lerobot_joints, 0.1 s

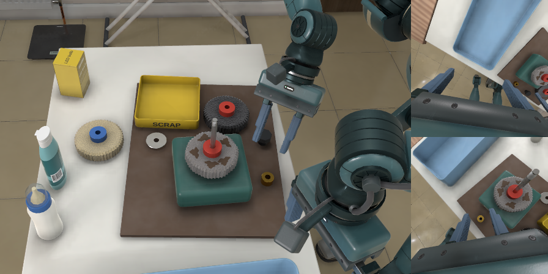R joints 119 40 -109 123 -96 56 51, 442 -62 138, 42 31 -85, 60 -80 1, 44. L joints 124 27 -112 65 119 -98 35, 543 198 253, 0 0 -100, 0 -100 0, 110. Torso joints 260. Base. Camera 813 379 804, -30 -57 -76, -91 42 5
{"right_j1.pos": 118.7, "right_j2.pos": 39.5, "right_j3.pos": -109.0, "right_j4.pos": 123.0, "right_j5.pos": -96.2, "right_j6.pos": 56.3, "right_j7.pos": 50.7, "right_grip.pos": 40, "left_j1.pos": 124.1, "left_j2.pos": 26.8, "left_j3.pos": -111.7, "left_j4.pos": 65.1, "left_j5.pos": 119.3, "left_j6.pos": -98.4, "left_j7.pos": 34.7, "left_grip.pos": 100, "t1.pos": 260.1, "forward.pos": 0.0, "left.pos": 0.0, "turn_left.pos": 0.0}

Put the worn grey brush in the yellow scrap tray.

{"right_j1.pos": 121.1, "right_j2.pos": 41.5, "right_j3.pos": -104.6, "right_j4.pos": 116.1, "right_j5.pos": -85.0, "right_j6.pos": 59.7, "right_j7.pos": 36.4, "right_grip.pos": 46, "left_j1.pos": 124.1, "left_j2.pos": 26.7, "left_j3.pos": -111.7, "left_j4.pos": 65.0, "left_j5.pos": 119.3, "left_j6.pos": -98.4, "left_j7.pos": 34.7, "left_grip.pos": 100, "t1.pos": 260.0, "forward.pos": 0.0, "left.pos": 0.1, "turn_left.pos": 0.0}
